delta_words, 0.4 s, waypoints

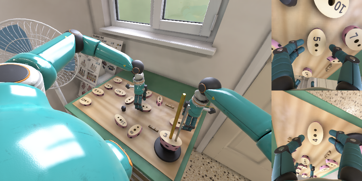R 242 502 382, -10 99 12, -21 10 -97, 67, tips 0 -43 146, 12 41 147, -12 41 146. L 34 518 523, 13 99 -5, 37 0 93, 68, tips 0 43 145, 12 -42 147, -12 -42 146. Base. Camera 564, -1 63 78, 100 1 0

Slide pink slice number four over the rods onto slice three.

R left 6 down 15 away 11 tipnear 5 cw 5 tipleft 2 open 1t500500500i500500500m500500500 L right 0 open 1t500500500i500500500m500500500 B500500500
